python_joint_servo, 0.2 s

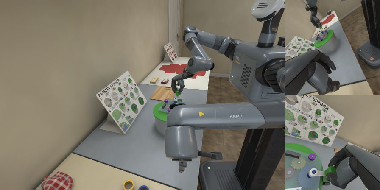R joints 101 50 -92 134 78 -101 150, 452 -54 214, 0 1 -100, 67 -74 0, 14, tips 18 30 123, 25 61 125, 6 60 124, -14 42 56. L joints 56 92 -60 83 136 -84 -90, 498 446 189, -1 0 -100, 1 100 0, 31, tips 17 -23 123, 26 -70 125, 6 -70 125, -13 -40 66. Torso joints 693. Base. Camera 565 820 662, 11 -88 -47, -99 -8 -7
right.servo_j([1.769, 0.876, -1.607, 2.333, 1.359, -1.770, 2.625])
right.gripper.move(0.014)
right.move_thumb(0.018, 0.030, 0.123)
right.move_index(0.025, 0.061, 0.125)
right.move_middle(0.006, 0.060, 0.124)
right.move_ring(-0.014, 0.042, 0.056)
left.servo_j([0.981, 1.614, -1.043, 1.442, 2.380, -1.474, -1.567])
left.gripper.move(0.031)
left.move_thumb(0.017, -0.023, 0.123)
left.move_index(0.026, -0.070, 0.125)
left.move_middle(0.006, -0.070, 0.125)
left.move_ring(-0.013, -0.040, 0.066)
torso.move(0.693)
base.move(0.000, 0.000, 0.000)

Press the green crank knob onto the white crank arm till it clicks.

right.servo_j([1.766, 0.874, -1.609, 2.332, 1.355, -1.769, 2.627])
right.gripper.move(0.000)
right.move_thumb(0.024, 0.071, 0.101)
right.move_index(0.023, 0.038, 0.114)
right.move_middle(0.006, 0.038, 0.112)
right.move_ring(-0.013, 0.042, 0.057)
left.gripper.move(0.030)
left.move_middle(0.006, -0.071, 0.124)
